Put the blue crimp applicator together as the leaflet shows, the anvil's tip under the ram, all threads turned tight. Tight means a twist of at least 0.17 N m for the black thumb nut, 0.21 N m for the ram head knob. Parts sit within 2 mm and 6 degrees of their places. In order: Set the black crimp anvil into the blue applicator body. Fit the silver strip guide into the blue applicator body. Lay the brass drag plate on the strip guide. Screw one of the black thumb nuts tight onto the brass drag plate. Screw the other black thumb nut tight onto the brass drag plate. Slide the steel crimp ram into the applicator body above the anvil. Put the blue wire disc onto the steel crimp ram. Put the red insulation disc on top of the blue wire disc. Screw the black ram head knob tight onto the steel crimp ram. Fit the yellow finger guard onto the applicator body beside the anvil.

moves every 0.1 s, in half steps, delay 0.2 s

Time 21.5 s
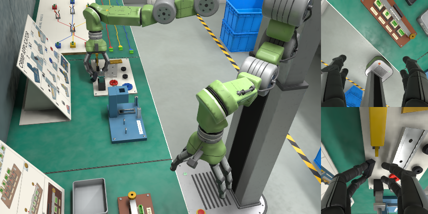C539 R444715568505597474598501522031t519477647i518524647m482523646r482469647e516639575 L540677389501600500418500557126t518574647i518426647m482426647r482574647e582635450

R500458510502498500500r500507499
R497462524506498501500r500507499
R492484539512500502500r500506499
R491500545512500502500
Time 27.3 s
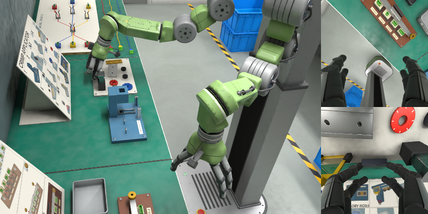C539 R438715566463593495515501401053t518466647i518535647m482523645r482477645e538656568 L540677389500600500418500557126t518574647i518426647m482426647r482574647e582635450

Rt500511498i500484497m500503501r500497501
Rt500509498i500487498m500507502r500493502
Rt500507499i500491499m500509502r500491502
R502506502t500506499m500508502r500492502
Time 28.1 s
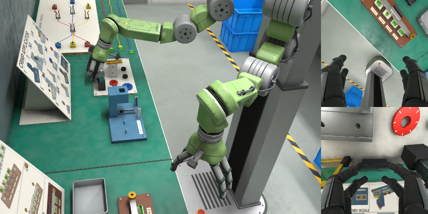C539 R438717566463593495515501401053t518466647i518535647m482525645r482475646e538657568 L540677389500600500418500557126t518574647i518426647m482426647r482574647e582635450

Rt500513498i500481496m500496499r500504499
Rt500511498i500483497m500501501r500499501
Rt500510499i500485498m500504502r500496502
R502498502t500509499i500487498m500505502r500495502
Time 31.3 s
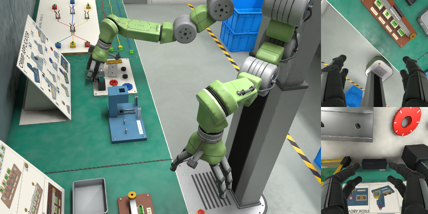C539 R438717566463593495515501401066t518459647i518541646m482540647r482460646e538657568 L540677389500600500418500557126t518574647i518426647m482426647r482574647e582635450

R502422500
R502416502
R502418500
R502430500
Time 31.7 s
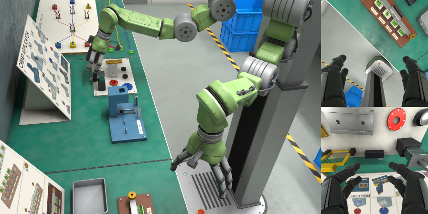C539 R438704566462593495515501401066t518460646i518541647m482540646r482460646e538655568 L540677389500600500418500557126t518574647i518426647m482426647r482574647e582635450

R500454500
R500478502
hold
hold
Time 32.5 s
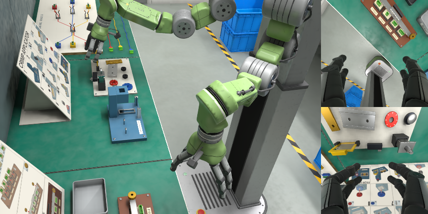C539 R438692567463593493520501402063t518461646i518540647m482539647r482461646e536651569 L540677389500600500418500557126t518574647i518426647m482426647r482574647e582635450

R503528515504432491500t500507500
R503530515506420491500t500507499i500489498m500489498r500511498
R504528513508414491500t500501500i500498500m500498500r500501500
R506528513509414494500t500502499i500496499m500496499r500504499
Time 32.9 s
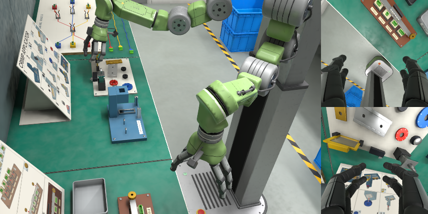C539 R439698569475595482559500419038t518474646i518528647m482527647r482473646e532649572 L540677389500600500418500557126t518574647i518426647m482426647r482574647e582635450

R506528513511412496500t500512497i500483495m500484495r500516495
R506530513511414496500t500501501i500499501m500500501r500500501
R504528511511424498500t500504500i500493499m500494499r500506499
R504524509510438500500t500494502i500508503m500508503r500492503
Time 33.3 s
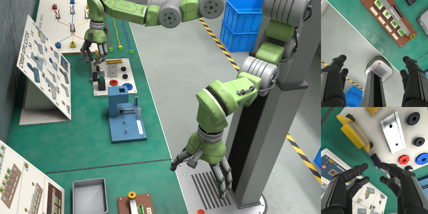C539 R440705571493597478595500469019t518482644i518517644m482516644r482484644e522643575 L540677389500600500418500557126t518574647i518426647m482426647r482574647e582635450

R505520507508454502500t500497501i500505501
R503516505504466501500
R502508502502482500500
hold
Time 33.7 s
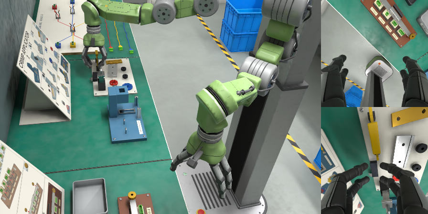C539 R441710573501598483600500510028t518478646i518521646m482521646r482479646e516639575 L540677389500600500418500557126t518574647i518426647m482426647r482574647e582635450

R502498500
hold
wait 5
R501498496502510500500t500495500i500506500m500506500r500494500
R499498494504524501500t500489500i500511500m500511500r500489500
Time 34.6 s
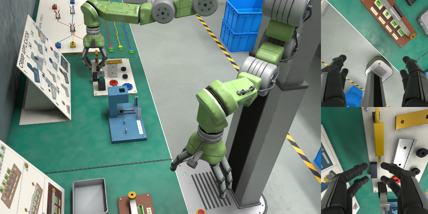C539 R441711573502599483599500515029t518477647i518523646m482522647r482477646e515639575 L540677389500600500418500557126t518574647i518426647m482426647r482574647e582635450

R498500491506540501500t500484500i500516500m500516500r500484500
R498500489508554500500t500485500i500515500m500515500r500485500
R496502487511568498500t500491500
R494500487513580496500
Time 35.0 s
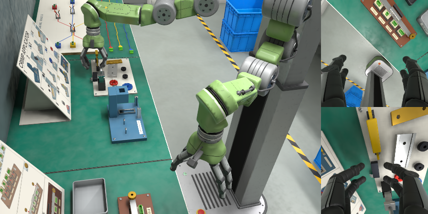C539 R440711572500599486600500499049t518467647i518532647m482532647r482468647e517640574 L540677389500600500418500557126t518574647i518426647m482426647r482574647e582635450

R494502487513584494500
R492500486512586492500
R492500486512586490500
R492500486510584490500
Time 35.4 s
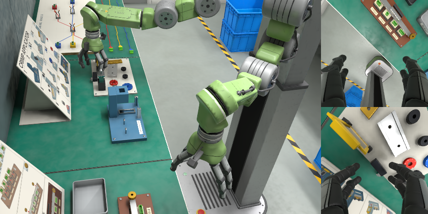C539 R439711570497600495585500448067t518459647i518542647m482541647r482458647e517642570 L540677389500600500418500557126t518574647i518426647m482426647r482574647e582635450

R494500489506576491500
R494500491503564493500
R497500493503548493500
R499500496501532494500
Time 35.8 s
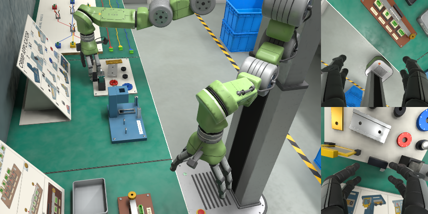C539 R437712567504600502541500409067t518458647i518542647m482542647r482458647e511639567 L540677389500600500418500557126t518574647i518426647m482426647r482574647e582635450

R500500498500516498500
hold
hold
hold
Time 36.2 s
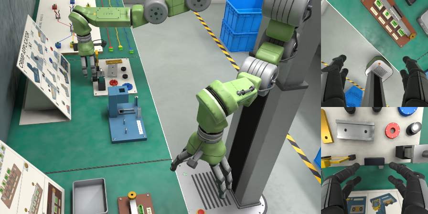C539 R436712566509600502516501401067t518458647i518542647m482542647r482458647e507636566 L540677389500600500418500557126t518574647i518426647m482426647r482574647e582635450

R502508502
R502520502500502500500
R504530503
R504534501
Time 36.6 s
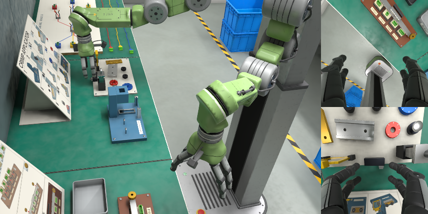C539 R436714566508600502516501401067t518458647i518542647m482542647r482458647e507636566 L540677389500600500418500557126t518574647i518426647m482426647r482574647e582635450

R504530501
R502522500
R504512501
hold
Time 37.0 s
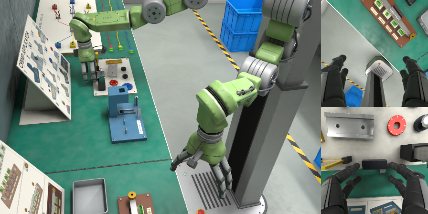C539 R436720566509600502515501401067t518458647i518542647m482542647r482458647e505636566 L540677389500600500418500557126t518574647i518426647m482426647r482574647e582635450

hold
Rt500506500i500494500m500494500r500506500
R502502500t500511500i500489500m500489500r500511500
Rt500504500i500493500m500494500r500506500
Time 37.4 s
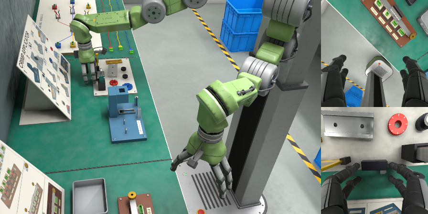C539 R436721566508600502515501401067t518459647i518542646m482542647r482458647e504636566 L540677389500600500418500557126t518574647i518426647m482426647r482574647e582635450

Rt500512497i500479496m500481496r500519496
Rt500521493i500466490m500470490r500530490
Rt500528490i500459485m500463485r500537485
Rt500525492i500463488m500478491r500522492
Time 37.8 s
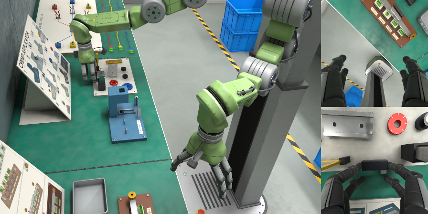C539 R436721566509600502515500401053t518466646i518535646m482527645r482473645e504635566 L540677389500600500418500557126t518574647i518426647m482426647r482574647e582635450

Rt500525493i500464489m500494499r500506499
Rt500519496i500471494m500504504r500496504
Rt500514498i500478496m500509505r500491505
R504490503t500511499i500482498m500512505r500488505
R504476503t500509499i500485499m500513504r500487504
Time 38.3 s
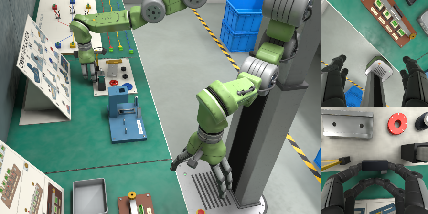C539 R436721566509600502515500401052t518468646i518535646m482507639r482493639e504635566 L540677389500600500418500557126t518574647i518426647m482426647r482574647e582635450

R506450501t500508499i500488499m500511503r500489503
R513428498t500506499i500490499m500509502r500491502
R528410491i500491498m500506501r500493501
R549400481i500490498m500503500r500497500
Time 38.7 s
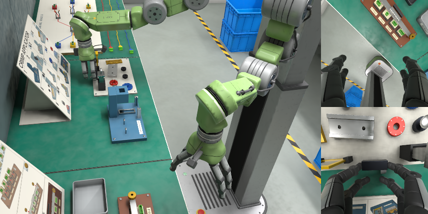C539 R436717566508600502515501401053t518466647i518536647m482520645r482480645e507637567 L540677389501600500418500557126t518574647i518426647m482426647r482574647e582635450

R572410467t500509498i500486497m500497499r500503499
R589432452t500512497i500482496m500492498r500508498
R599464442499500506500t500514497i500480496m500490498r500510498
R604490439496502520500t500513497m500494498r500507498e624540489 Le498502498
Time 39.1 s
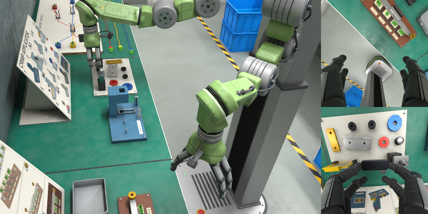C539 R445698562507600502515501401053t518466647i518536647m482525645r482474645e518640565 L540677389501600500418500557126t518574647i518426647m482426647r482574647e582635450

R603508442494502533500t500511498i500483497m500499500r500501500e651554501
R591516450492504549500t500509499i500486498m500505502r500495502e668564514 Le498502498
R584524457491504559500t500507499i500488498m500508502r500492502
R581526459489506567500t500506499i500490499m500508502r500492502
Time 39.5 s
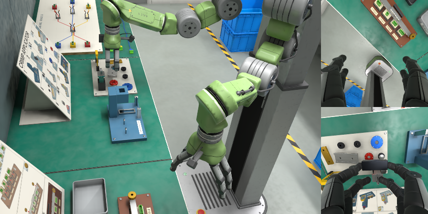C539 R465694550492600500514501401053t518467647i518535647m482517643r482483643e544649563 L540677389501600500418500557126t518574647i518426647m482426647r482574647e582635450

R581532459490506575500t500505499i500491499m500506501r500494501
R581534461490506575500t500507498i500489498m500502500r500498500
R576532464491504569500t500510498i500485497m500496499r500504499
R570534465492504564500t500513497i500481496m500492498r500508498
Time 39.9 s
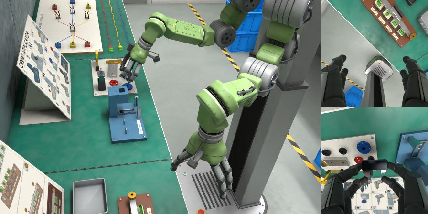C539 R480700541447585497509503400054t518466647i518536647m482525646r482475646e583660573 L540677389501600500418500557126t518574647i518426647m482426647r482574647e582635450

R561544467493502558500t500514497i500479495m500490497r500510497
R555556470494500550500i500480496m500494498r500506498
R539558477495500536500t500512498i500482497m500499500r500501500
R521550488496500520500t500510499i500485498m500504502r500496502
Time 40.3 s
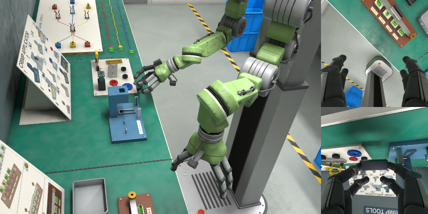C539 R494706534415552497505502400053t519467647i518535647m482519644r482481644e593660596 L541677389500600500418500557126t518574647i518426647m482426647r482574647e582635450

R507534495t500508499i500487498m500506502r500494502
R502516500t500507499i500489498m500507502r500493502
Rt500506499i500490498m500506501r500494501
Ri500491499m500505501r500495501
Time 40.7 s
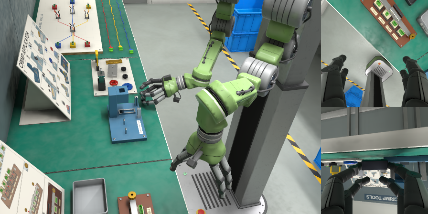C539 R499716530407537496504500400053t519466647i518536647m482520645r482480645e584663598 L540677389501600500418500557126t518574647i518426647m482426647r482574647e582635450

Rt500507499i500489498m500501500r500499500
R502500500t500510498i500485497m500496499r500504499
R502502500t500511497i500483496m500493498r500507498
R502502500
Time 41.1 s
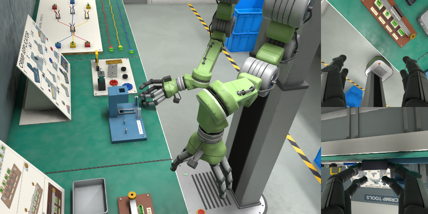C539 R499717530407537496505500400054t519466647i518536647m482526646r482474646e584663598 L540677389500600500418500557126t518574647i518426647m482426647r482574647e582635450

R502504502t499510498i500484497m500498499r500502499
Ri500485497m500501500r500499500
Rt500509499i500486498m500502501r500498501
Rm500502501r500498501
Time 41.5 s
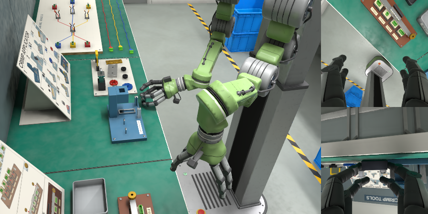C539 R499717530407537496504500400053t519466647i518535647m482520644r482480644e584663598 L540677389500600500418500557126t518574647i518426647m482426647r482574647e582635450

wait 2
Ri501487498m500501500r500499500
Rt500508498i501488498m500502500r500498500
R500502502
Ri501488498
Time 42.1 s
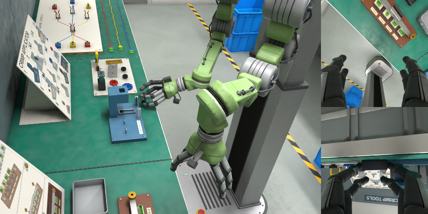C539 R499718530407537496505500400053t519466647i518535647m482522645r482478645e584663598 L540677389500600500418500557126t518574647i518426647m482426647r482574647e582635450

Rt500510499i501485498m500498500r500502500
Rt500513498i501482497m500495499r500505499
Ri501481496m500494498r500506498
R500500502t500512497i501482496m500497499r500503499
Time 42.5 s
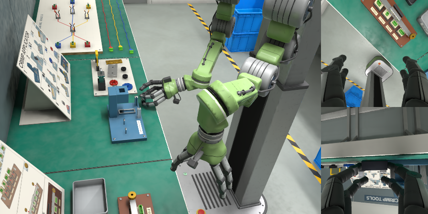C539 R499718530407537496505500400053t519466647i518535647m482523645r482477645e584663598 L540677389500600500418500557126t518574647i518426647m482426647r482574647e582635450

Ri501482497
hold
hold
Rt500510498i501484497
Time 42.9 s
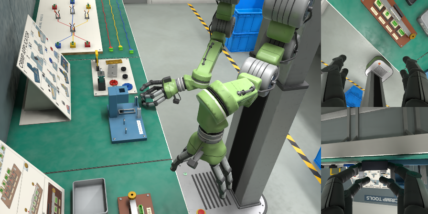C539 R499718530407537496505500400053t519467647i518535647m482519644r482481644e584663598 L540677389500600500418500557126t518574647i518426647m482426647r482574647e582635450

Rt500505499i500493499
R502502500t500499500i500500501
Rt500499500i500501500m500501500r500499500
Rt500498500i500501500m500502500r500498500
Rt500498500i500502499m500503500r500497500
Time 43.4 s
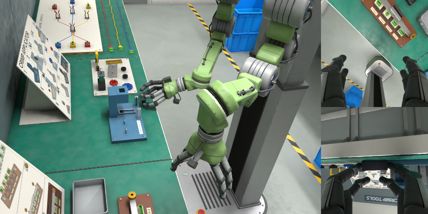C539 R499718530407537496505500400055t519465647i518537647m482519644r482481644e584663598 L540677389500600500418500557126t518574647i518426647m482426647r482574647e582635450

Rt500496500i500504500m500505500r500495500
Rt500492500i500509500m500518502r500482502
Rt500494500i500507500m500519503r500481503
Rt500497500i500503500m500516502r500484502
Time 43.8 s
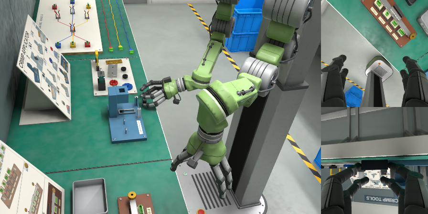C539 R499718530407537496505500400062t519462647i518540647m482523644r482477644e584663598 L540677389500600500418500557126t518574647i518426647m482426647r482574647e582635450

Ri500498500
Rm500504500
Rr500498500
hold
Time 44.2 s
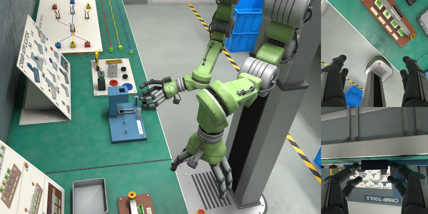C539 R499718530407537496504500400070t519457647i518544647m482540646r482460646e584663598 L540677389500600500418500557126t518574647i518426647m482426647r482574647e582635450

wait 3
R502486502501500496500
R502472502500498490500
R499462506503496474500
R494458509506492458500
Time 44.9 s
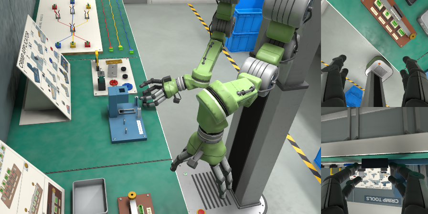C539 R499716530408539496505500400069t519457647i518542647m482542646r482459646e584663598 L540677389500600500418500557126t518574647i518426647m482426647r482574647e582635450

R488458510508484447500
R484464507509478443500
R485470505512472439500
R483480503516464438500
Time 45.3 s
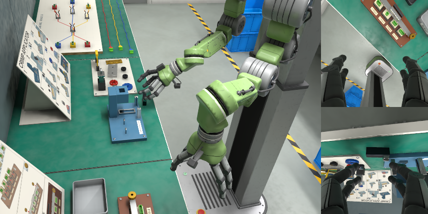C539 R497709532425566492512502401069t519458647i518542647m482542646r482458646e594659596 L540677389500600500418500557126t518574647i518426647m482426647r482574647e582635450

R484490501518454438500
R489498502520440449500 L500500502
R499504506522428461500
R504510511522420472500
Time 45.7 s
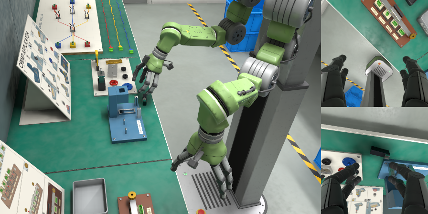C539 R495706533462591485540502408069t519458647i518542647m482542646r482458646e589660577 L540677389500600500418500557126t518574647i518426647m482426647r482574647e582635450

R508512512518416479500
R512516512512416488500
R512518511507418493500
R512516511504426499500
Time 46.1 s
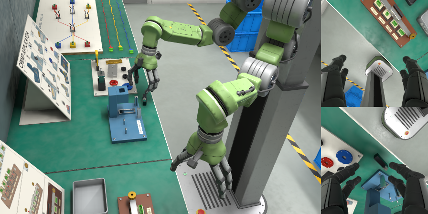C539 R496709534489598484584501445069t519458647i518542647m482542646r482458646e576658570 L540677389500600500418500557126t518574647i518426647m482426647r482574647e582635450

R508512510502436500500
R509512508500452500500
R505506505500468500500
R506502503500482500500
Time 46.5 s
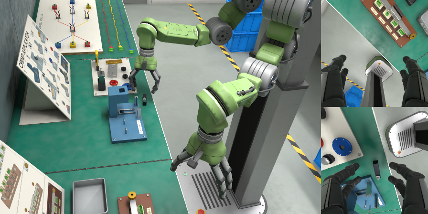C539 R498712536498599483600500493069t519458647i518542647m482542646r482458646e573657568 L540677389500600500418500557126t518574647i518426647m482426647r482574647e582635450

R502500502
hold
R502500502
R502502502t500503499i500498499m500497500r500503500
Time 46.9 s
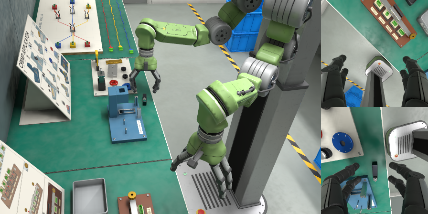C539 R499713536501599483600500504069t519458647i518542647m482542646r482458646e572656568 L540677389500600500418500557126t518574647i518426647m482426647r482574647e582635450

R504510503t500508499i500492499m500492500r500508500
R504518501t500512500i500488500m500488500r500512500e504492501 Le500502500
R502530500t500512500i500488500m500488500r500512500
R502536500500498502500t500511500i500488500m500488500r500512500
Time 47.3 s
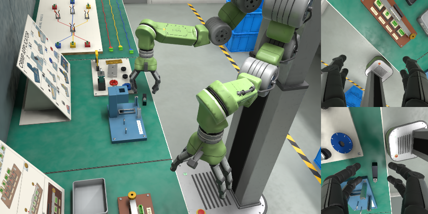C539 R499714537501599483600500504060t519463646i518538646m482537646r482463646e573656568 L540677389500600500418500557126t518574647i518426647m482426647r482574647e582635450

R502536502t500503499i500495499m500495499r500505499
R502524502t500512497i500482495m500482495r500517495
R502512502t500503500i500497500m500497500r500503500
Rt500506499i500491498m500491498r500509498
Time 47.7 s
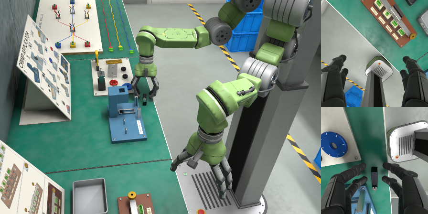C539 R499721536500599483600500505037t519474646i518526646m482526646r482475646e573657568 L540677389500600500418500557126t518574647i518426647m482426647r482574647e582635450

Rt500514496i500481493m500480493r500520493
Rt500498502i500504502m500504502r500496502
Rm500493501r500507501
Rm500486493r500514493
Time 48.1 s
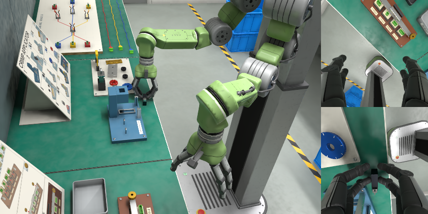C539 R499722536500599483600501505008t519486643i518510642m482513643r482486643e573657568 L540677389500600500418500557126t518574647i518426647m482426647r482574647e582635450

Rm500484493r500515493
Rt500498501i500502501
Rt500498500i500501500m500487494
Rt500499500i500499500
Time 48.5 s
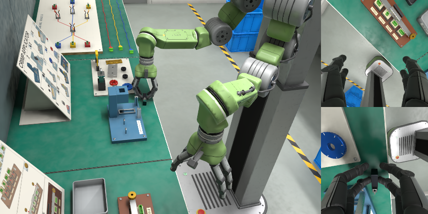C539 R499722536500599483600501505023t519480646i518519646m482513644r482486644e573657568 L540677389500600500418500557126t518574647i518426647m482426647r482574647e582635450

hold
Ri500498500m500488494
Rt500501500
hold
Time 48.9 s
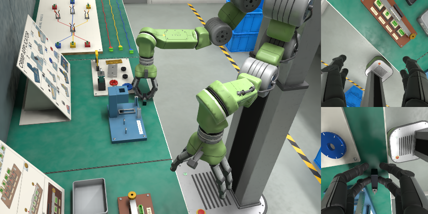C539 R499722536500599483600501505023t519480646i518519645m482513644r482486644e573657568 L540677389500600500418500557126t518574647i518426647m482426647r482574647e582635450

hold
R500494502
R500486502
R500480500
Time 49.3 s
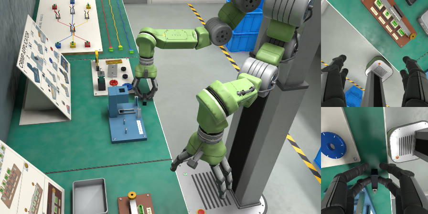C539 R499722536500599484600501505022t519480646i518519645m482513644r482486644e573657568 L540677389500600500418500557126t518574647i518426647m482426647r482574647e582635450

R502482500
R502486502
R502492502
hold
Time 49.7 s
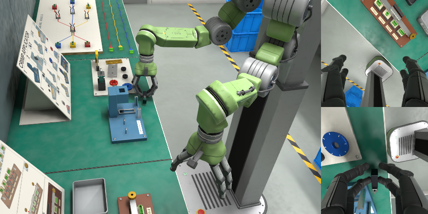C539 R499719536500599483600501505020t519481646i518517645m482513644r482486644e573656568 L540677389501600500418500557126t518574647i518426647m482426647r482574647e582635450

hold
Rt500479501i500512501
Rt500475502i500516503
Rt500475502i500516503
